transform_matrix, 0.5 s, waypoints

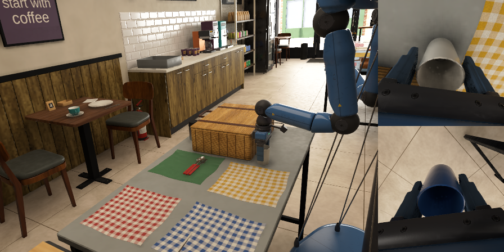R 330 -421 904, 0 0 -100, 19 98 0, 59. L 310 285 843, 0 0 -100, -42 91 0, 75. Base. Camera -510 1225 1451, 78 -52 -34, -57 -82 -7
right matrix: -0.982 0.188 0.001 0.330 0.188 0.982 -0.004 -0.421 -0.002 -0.004 -1.000 0.904; gripper: 0.059
left matrix: -0.906 -0.423 -0.001 0.310 -0.423 0.906 -0.002 0.285 0.002 -0.001 -1.000 0.843; gripper: 0.075
base: 0.000 0.000 0.000

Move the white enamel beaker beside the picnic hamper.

right matrix: -0.982 0.189 -0.001 0.330 0.189 0.982 0.001 -0.420 0.001 0.001 -1.000 0.905; gripper: 0.057
left matrix: -0.903 -0.429 0.000 0.310 -0.429 0.903 -0.003 0.285 0.001 -0.003 -1.000 0.843; gripper: 0.067
base: 0.000 -0.001 0.000
